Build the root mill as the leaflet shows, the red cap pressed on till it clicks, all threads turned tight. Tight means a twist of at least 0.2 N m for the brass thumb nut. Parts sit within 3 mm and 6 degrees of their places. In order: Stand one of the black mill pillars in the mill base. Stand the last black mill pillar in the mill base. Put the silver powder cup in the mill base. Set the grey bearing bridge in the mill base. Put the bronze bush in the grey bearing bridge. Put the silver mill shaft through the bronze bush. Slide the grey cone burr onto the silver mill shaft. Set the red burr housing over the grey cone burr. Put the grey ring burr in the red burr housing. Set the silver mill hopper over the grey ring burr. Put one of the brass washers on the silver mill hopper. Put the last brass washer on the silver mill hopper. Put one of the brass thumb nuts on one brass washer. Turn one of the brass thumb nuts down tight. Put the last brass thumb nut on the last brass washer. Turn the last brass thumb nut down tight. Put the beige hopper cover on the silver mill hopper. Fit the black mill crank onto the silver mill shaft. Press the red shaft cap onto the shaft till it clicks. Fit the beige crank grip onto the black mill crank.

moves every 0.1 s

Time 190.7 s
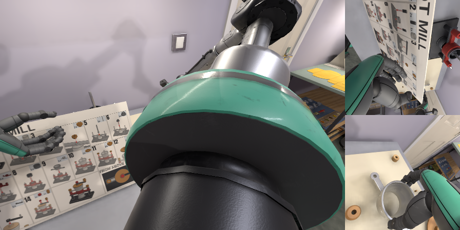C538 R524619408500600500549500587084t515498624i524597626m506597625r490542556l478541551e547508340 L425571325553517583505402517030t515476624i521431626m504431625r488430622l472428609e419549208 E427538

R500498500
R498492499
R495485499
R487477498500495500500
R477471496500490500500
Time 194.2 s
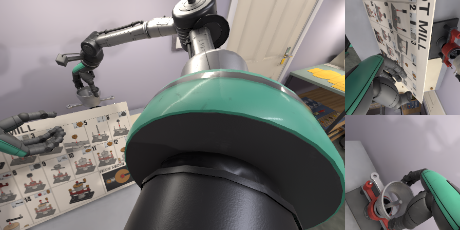C538 R418584391500600501415500553084t515498624i524596626m506597625r490543556l478541551e516514350 L425571325553517583505402517030t515476624i521431626m504431625r488430622l472428609e420549208 E427538

R501510500
R501503500
hold
R500498499
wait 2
R501501500
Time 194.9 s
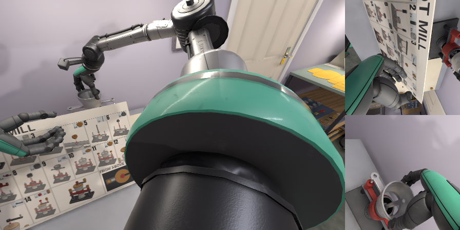C538 R418586391500600501415499553084t515498624i524596626m506597625r490543556l478541551e516515351 L425571326553517583505402517030t515476624i521431626m504431625r488430622l472428609e419549208 E427538

R502503500501500499500
R502505500
R501504500
hold
R501500499500501500500
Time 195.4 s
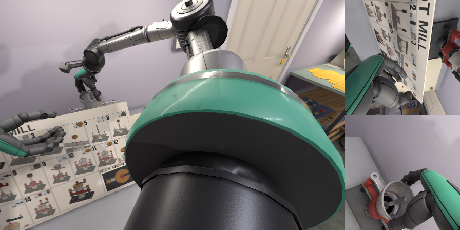C538 R419589391501600502415500553084t515498624i524596626m506597625r490543556l478541551e515515351 L425571326553517583505402517030t515476624i521431626m504431625r488430622l472428609e419549208 E427538

hold
Rt500532499i498482501m501484499
hold
R500499500
R500500500
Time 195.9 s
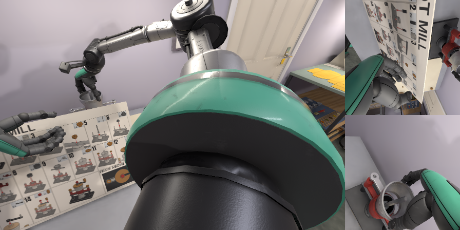C538 R419589391501600502416500554084t514497624i524596626m506597625r490543556l478541551e515515351 L425571326553517583505402517030t515476624i521431626m504431625r488430622l472428609e419549208 E427538

R500501500501499501500
R500503500
R500504499
R501504499
R500503500t503532499m500484499
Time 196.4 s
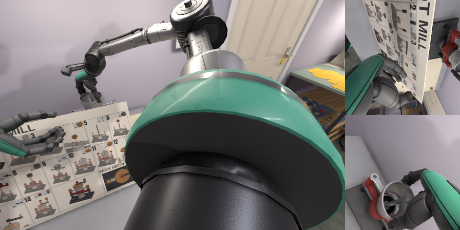C538 R419591391500600503415499553084t514497624i524596626m506597625r490543556l478541551e515516351 L425571325553517583505402517030t515476624i521431626m504431625r488430622l472428609e419549208 E427538

R500502500
hold
R501501500
hold
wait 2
R500499501
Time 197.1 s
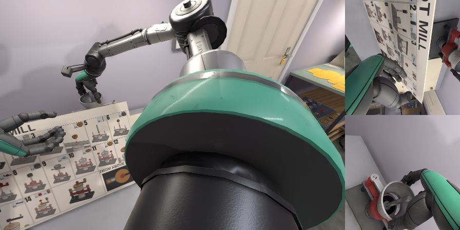C538 R419591391500600503415499553084t514497624i524596626m506597625r490543556l478541551e515516351 L425571326553517583505402517030t515476624i521431626m504431625r488430622l472428609e420549208 E427538

hold
R500500501
R501500500
R501500499500500500500
hold
R502500500
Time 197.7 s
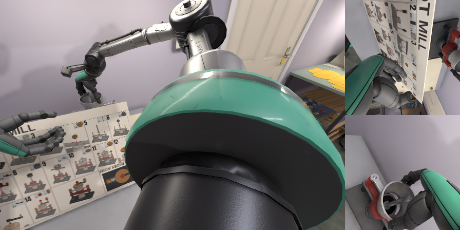C538 R419591391501600503415499553084t515497624i524596626m506597625r490543556l478541551e515516351 L425571326553517583505402517030t515476624i521431626m504431625r488430622l472428609e420549208 E427538

hold
R502500501
hold
R500498501500501500500
R499499501
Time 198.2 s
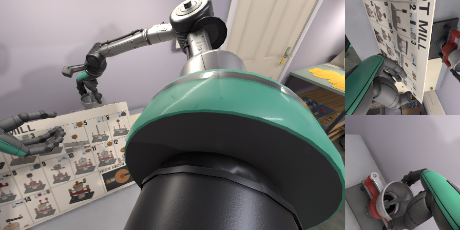C538 R419592392501600503416499553084t515497624i524596626m506597625r490543556l478541551e515516351 L425571326553517583505402517030t515476624i521431626m504431625r488430622l472428609e419549208 E427538

R498500500500501500500
R498500499
R499500499
R499500498
R500500498
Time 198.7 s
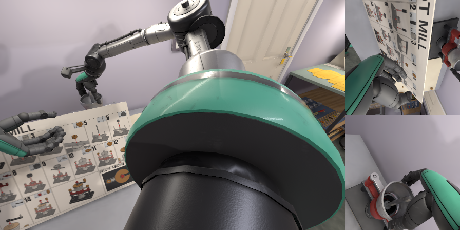C538 R418592391501600503416499554084t515497624i524596626m506597625r490543556l478541551e514516351 L425571325553517583505402517030t515476624i521431626m504431625r488430622l472428609e419549208 E427538

R501500498
R502500499500499500500
R503501500
R502501501500499500500
R501501501
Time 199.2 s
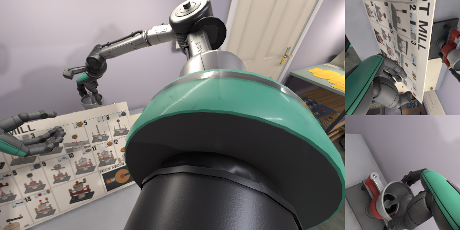C538 R419593391501600503415499553084t515497624i524596626m506597625r490543556l478541551e515516351 L425571325553517583505402517030t515476624i521431626m504431625r488430622l472428609e419549208 E427538

R500500501
R500500501
R499500500
R499500499500501500500
hold
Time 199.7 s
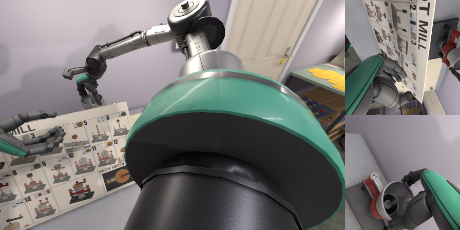C538 R419594391501600503415499553084t515497624i524596626m506596625r490543556l478541551e514516351 L425571325553517583505402517030t515476624i521431626m504431625r488430622l472428609e419549208 E427538

hold
hold
R501498498501500501500
R502497497503500502500
R502496497504500503500
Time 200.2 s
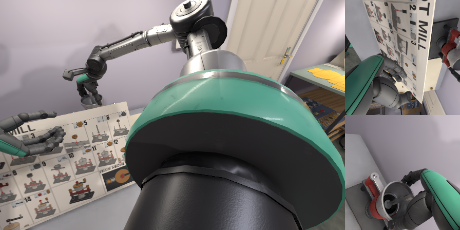C538 R419593391499600505415496553084t515497624i524596626m506597625r490543556l478541551e515516351 L425571325553517583505402517030t515476624i521431626m504431625r488430622l472428609e420549208 E427538

R502496496504499503500
R503498496503499502500
R502500496503500501500
R501503498
R500505500499500499500
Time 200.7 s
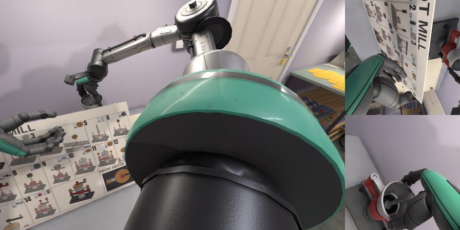C538 R419593390496599510415491553084t515497624i524596626m506597625r490543556l478541551e518516351 L425571325553517583505402517030t515476624i521431626m504431625r488430622l472428609e420549208 E427538

R500505502497500498500
R499504502496500498500
R498502502496500498500
R498501502496500498500
hold
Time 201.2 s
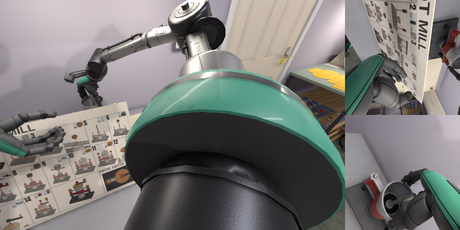C538 R419595391500600503415498553084t515497624i524596626m506597625r490543556l478541551e514517351 L425571326553517583505402517030t515476624i521431626m504431625r488430622l472428609e419549208 E427538

R500500500
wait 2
Rt500516501i500491501m500492500
Rt500499500i500499500m500499500
Ri500501500m500501500
Rt500499500i500502500m500502500
Rt500499500i500502500m500502500
Rt500498500i500502500m500502500
Rt500494499i499502500m500506500r500499504l500500502
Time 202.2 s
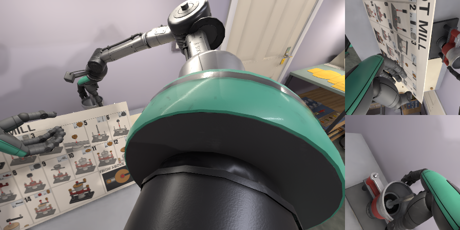C538 R419595391500600503415498553091t515494624i524600625m506600625r490543556l478541551e514517351 L425571326553517583505402517030t515476624i521431626m504431625r488430622l472428609e419549208 E427538

Ri500502500l500499503
Rt501497500i500502500m500503500r500498507l501498506
Ri500503499l500499504
Rr500501503l500500503
Rt500501500i500501500r500500502l500500502
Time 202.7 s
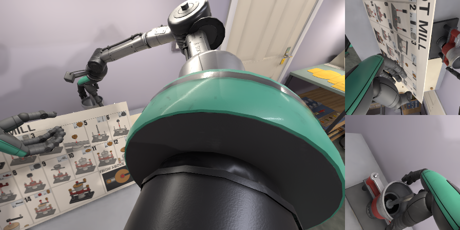C538 R419595391500600503415498553096t515489623i523604625m506605625r490541563l478540557e514517351 L425571326553517583505402517030t515476624i521431626m504431625r488430622l472428609e419549208 E427538

Rr500500502
Rr500499502l501500501
Rl501500501
hold
hold
Rl500499501
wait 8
R500496500
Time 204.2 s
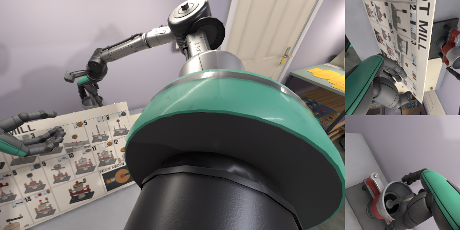C538 R419595391500600503415498553096t515489623i524604625m506605625r490540566l479539560e514517351 L425571326553517583505402517030t515476624i521431626m504431625r488430622l472428609e419549208 E427538

R500490500
R500480499
R500468499
R500466500
R500473500
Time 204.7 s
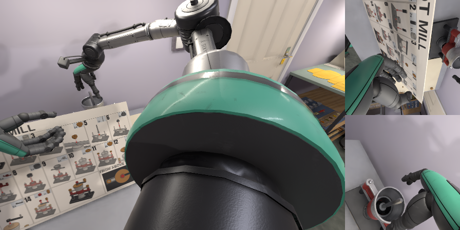C538 R419583391499600503415498553096t515489623i524604625m506605625r490540566l479539560e517515351 L425571326553517583505402517030t515476624i521431626m504431625r488430622l472428609e419549208 E427538

R501485500
R500493500
hold
hold
hold
R506496499t500510501i500495500m500494500
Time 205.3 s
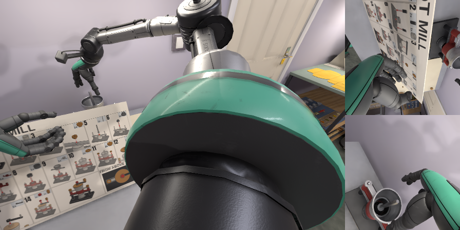C538 R419580391500600503415498553096t515489623i524604625m506605625r490540566l479539560e518514351 L425571326553517583505402517030t515476624i521431626m504431625r488430622l472428609e419549208 E427538

R512493497t500515501i500489500m500488500
R521490494497498497500t500515501i500488500m500488500e520507501
R528490492493496494500t500512500i500488500m501488500e521510501
R536492490489494491500t500513500i500487500m501488500e523516501
R541496489488493490500t500513500i500488500m500488500e523516500
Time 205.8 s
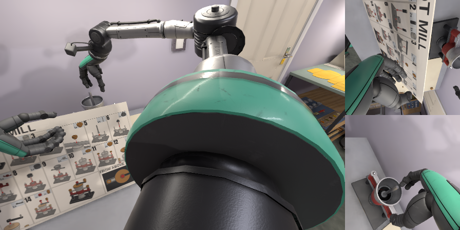C538 R430577388506600495413508549060t515511624i523585625m507587625r490540566l479539560e528520351 L425571326553517583505402517030t515476624i521431626m504431625r488430622l472428609e419549208 E427538

R543502488489492491500t500512500i500488500m500488500e523500495
R543506488491492494500t500508500i500490500m500488500e524484490
R545512488493492496500t500502500i500498500m500498500e525477486
R547517488495492499500t501512498i500494499m500494499r500500498l500501498e528477483
R549523487497491501500t500501500i500498500m500497500r500500501l500501500e531480480
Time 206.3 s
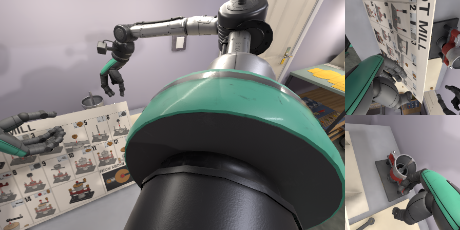C538 R452581381517597484408521533034t515524624i523572625m506574625r490540565l478539559e542513346 L425570326553517583505402517030t515476624i521431626m504431625r488430622l472428609e419549208 E427538

R549525486499491503500t500506498i500495499m500495499r500500499l500500499
R548527484501491505500t499496501i500500501m500500501r500500501l501500501
R547527482503491506500
R546526478504491507500
R545525475505491507500
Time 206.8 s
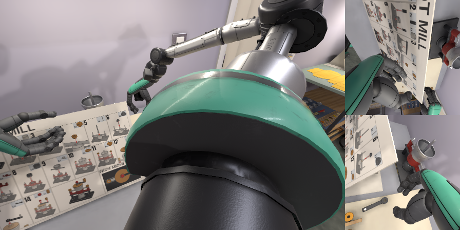C538 R476595372510599489402511518032t515524625i524570626m507571626r490540566l479539559e559509333 L425570325553517583505402517030t515476624i521431626m504431625r488430622l472428609e419549208 E427538

R543524472505490506500
R541524470504490505500e533509469
R538526468503490505500e530512470
R534528467503490505500e526513471
R530532466503490503500e520513477
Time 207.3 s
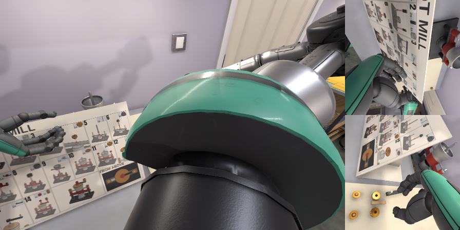C538 R496608357500600498400500501032t515524625i523570626m507571626r490540566l479539559e576514317 L425570326553517583505402517030t515476624i521431626m504431625r488430622l472428609e419549208 E427538

R526536467502490502500e515515483
R521537471501492501500
R517538476500494500500
R512533483
R506524492
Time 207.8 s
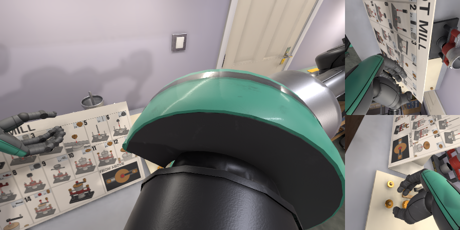C538 R506627343498600500401498489032t515524625i523570626m507571626r490540566l479539559e581523312 L425570326553517583505402517030t515476624i521431626m504431625r488430622l472428609e419549208 E427538

R502514497
hold
hold
hold
R500500500
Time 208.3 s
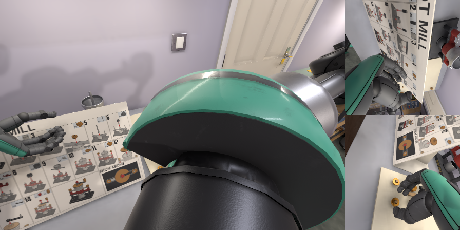C538 R507631342498600500401498489032t515524625i523570626m507571626r490540566l479539559e581525313 L425570326553517583505402517030t515476624i521431626m504431625r488430622l472428609e419549208 E427538

R500502501
R500504501
R499505501500499500500
R499505501
R500505501
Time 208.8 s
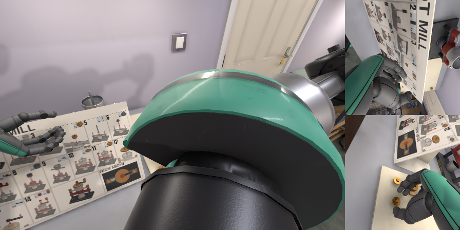C538 R506633343498600500401498488032t515524625i523570626m507571626r490540566l479539559e581526315 L425570326553517583505402517030t515476624i521431626m504431625r488430622l472428609e419549208 E427538

R500505500
R500506500
R500506500
R500505500
R500505500
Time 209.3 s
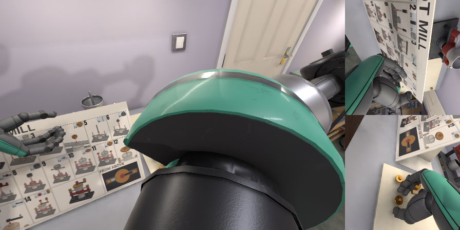C538 R506636343498600500401498488032t515523625i523570626m507571626r490540566l479539559e580529316 L425570326553517583505402517030t515476624i521431626m504431625r488430622l472428609e419549208 E427538

R500504500
R501500500
hold
hold
hold
hold
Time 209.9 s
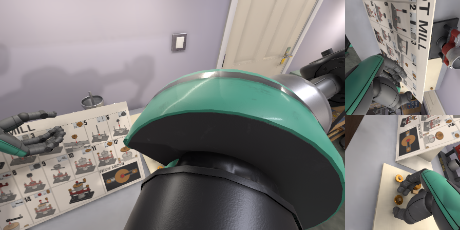C538 R506636343498600500401498488032t515523625i523570626m507571626r490540566l479539559e580528316 L425571326553517583505402517030t515476624i521431626m504431625r488430622l472428609e419549208 E427538

hold
Rt500506500i500493500m500494500
R500499500
Rt500507499i500492499m500494499
Rt500506499i500493499m500494499
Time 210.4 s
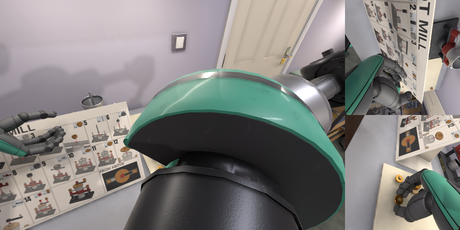C538 R506635343498600500401498488020t515529625i524563626m507565626r490540566l479539559e580528316 L425570326553517583505402517030t515476624i521431626m504431625r488430622l472428609e419549208 E427538

Ri500494500m500494500
Rt500499500i500499500
Rm500495500
Rm500494500
Rm500494500
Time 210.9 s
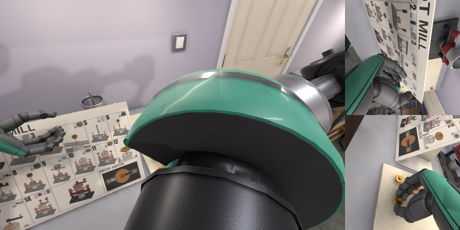C538 R506635343498600500401498488016t514528625i524561626m507557626r490540566l479539559e580528316 L425570326553517583505402517030t515476624i521431626m504431625r488430622l472428609e419549208 E427538

Rt501505499i499496499m500499499
Rt501510498i499495499m499498498r500500497l500500498
hold
Rt500508499r500500497l500500497
Rt500506499r500500497
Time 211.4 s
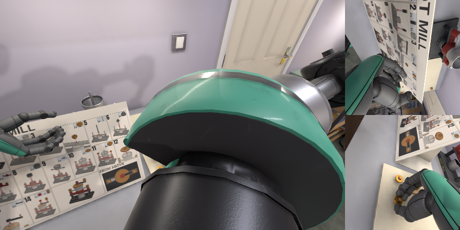C538 R506635343498600500401498488014t514530624i524561626m506557625r490540563l479539557e580528316 L425570326553517583505402517030t515476624i521431626m504431625r488430622l472428609e419549208 E427538

Rr500500497l500500498
Rr500500497l500501498
hold
hold
Rr500501499l500501499
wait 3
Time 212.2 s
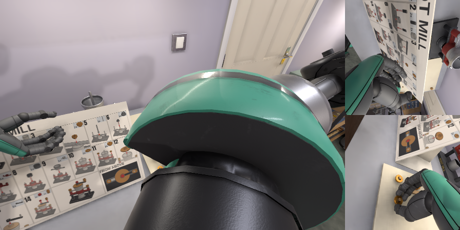C538 R506635343498600500401498488014t514530625i524561626m506557625r490541559l478541553e580528316 L425570326553517583505402517030t515476624i521431626m504431625r488430622l472428609e419549208 E427538

R500498500
R500496500
R500493500
R500489499
R500488499
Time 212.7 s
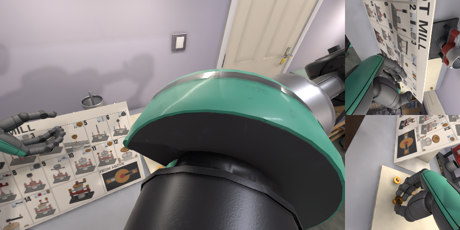C538 R506632343498600500401498488014t514530625i524561626m506557625r490541559l478541553e581527315 L425570326553517583505402517030t515476624i521431626m504431625r488430622l472428609e419549208 E427538

R499490500
R500494501
R500497500
hold
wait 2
R499494501
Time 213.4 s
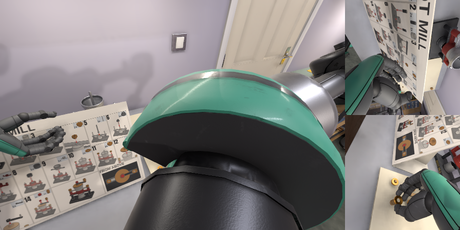C538 R506630343498600500401498488014t514530625i524561626m506557625r490541559l478541553e581525313 L425570326553517583505402517030t515476624i521431626m504431625r488430622l472428609e419549208 E427538

R497486503500501500500
R490476509500504501500
R482470517500507501500
R474468525500510500500
R469471531500512500500
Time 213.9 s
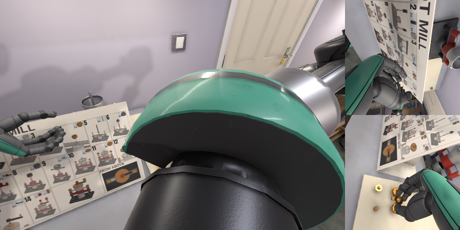C538 R500618349498600500400498497014t514530625i524561626m506557625r490541559l478541553e579518315 L425570326553517583505402517030t515476624i521431626m504431625r488430622l472428609e419549208 E427538

R465475534500513501500t500507498i499494498r500501499
R463478535501513501500t500508498l501500499e472480528
R462479535501513501500t501509498r500501499
R461480534501513501500r500501498l500500498
R460481534501513501500m500497498
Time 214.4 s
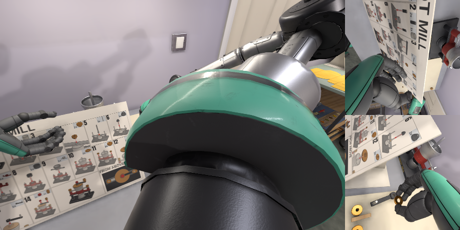C538 R481606367497600501402497520013t513530624i524560626m506557625r490542558l479541552e564509329 L425570326553517583505402517030t515476624i521431626m504431625r488430622l472428609e419549208 E427538

R460481534502513500500
R460480534502513500500i499494498l500501499
R460480533502513501500
R459481533501513501500
R459483533501513501500e446483510
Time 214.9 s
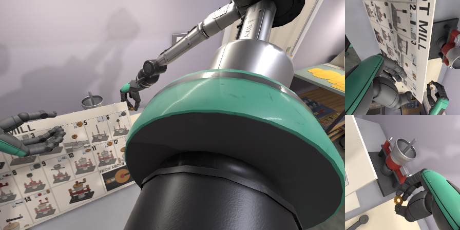C538 R460597384497600502409496542013t513530625i524560626m506557625r490543556l478542551e541499338 L425570326553517583505402517030t515476624i521431626m504431625r488430622l472428609e419549208 E427538

R458488534502513501500
R457493534502512501500
R460503530502510500500
R466512526502507500500
R478516517501504501500t503509497m500498499r499500499
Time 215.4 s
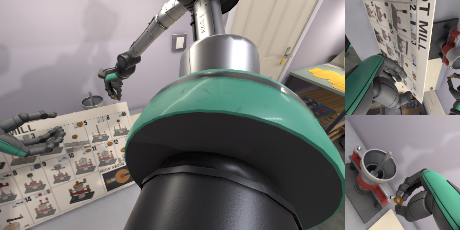C538 R440596400497600504419495558013t513530625i524560626m506557625r490543556l478542551e515499343 L425571326553517583505402517030t515476624i521431626m504431625r488430622l472428609e420549208 E427538

R490513509
R498507503
R501502501t502506499i499495499m500499500r500500501l501499501
R501499500501500500500
Rr500500502l501499502
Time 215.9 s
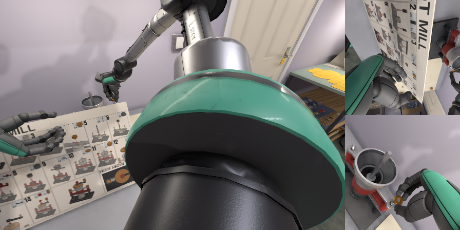C538 R437600403496600504420494560014t514530624i524560626m506557625r490543557l478541551e511502345 L425571326553517583505402517030t515476624i521431626m504431625r488430622l472428609e419549208 E427538

Ri499495498
R501501500
R501502499
R501504499
R501504499
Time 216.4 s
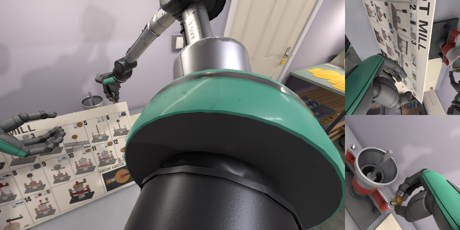C538 R437601402496600505420494560014t514530624i524560626m506557625r490543558l479541553e510502345 L425571326553517583505402517030t515476624i521431626m504431625r488430622l472428609e419549208 E427538

R501505499
R500505499
R500505499
R500504500
R500504500
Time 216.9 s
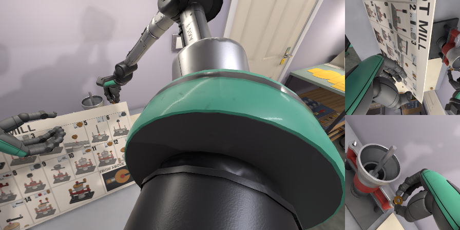C538 R437603402496600505420494560014t514530624i524560626m506557625r490543558l479541553e509503345 L425571326553517583505402517030t515476624i521431626m504431625r488430622l472428609e419549208 E427538

R500504500
R500504500
R500503500
hold
hold
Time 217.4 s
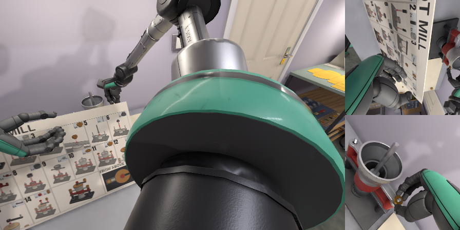C538 R437605402496600505420494560014t514530624i524560626m506557625r490543558l479541553e509504346 L425571326553517583505402517030t515476624i521431626m504431625r488430622l472428609e419549208 E427538

hold
Rt501503499i500498499
Rt500499500i500499500m500499500
Ri500501500m500501500
Rt500499500i500502500m500502500
Rt500498500i500503500m500503500
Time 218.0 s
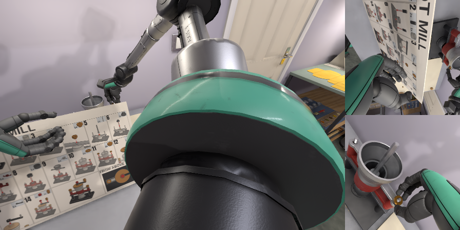C538 R437605402496600505420494560017t514528624i524562626m506558625r490543558l479541553e509504346 L425571326553517583505402517030t515476624i521431626m504431625r488430622l472428609e419549208 E427538

Rt500497500i500503500m500504500
Rt501493500i500508500m500511500r500499502l500499502
Rt501496500m500510500r500498503l500500503
Rr500499502l500499503
Rt501501500r500500502l500500503
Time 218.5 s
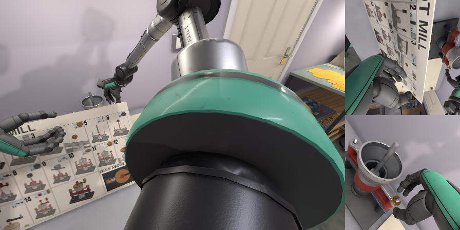C538 R437605402496600505420494560033t514523624i524570626m506570625r490541561l478540556e509504346 L425571326553517583505402517030t515476624i521431626m504431625r488430622l472428609e419549208 E427538

Rr500500502
Rr500500502
Rr500500502l500500502
Rr500500502
Rr500500502
Rl501499501
R500496499r500499501
R500490499r500499501
